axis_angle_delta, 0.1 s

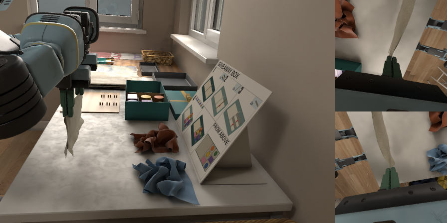R 410 -100 165, -1 1 -100, 100 0 -1, 2. L 411 89 164, 0 0 -100, -100 -1 0, 2. Base. Camera 552 -815 444, 15 92 -35, 99 -14 7

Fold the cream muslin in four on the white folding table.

right position: 2.4 0.0 -0.1; rotation: 0.04 0.05 -1.00 0.1; gripper: 0.4
left position: 2.5 0.0 0.0; rotation: -0.01 -0.07 -1.00 0.5; gripper: 0.4
base: 0.0 0.0 0.0
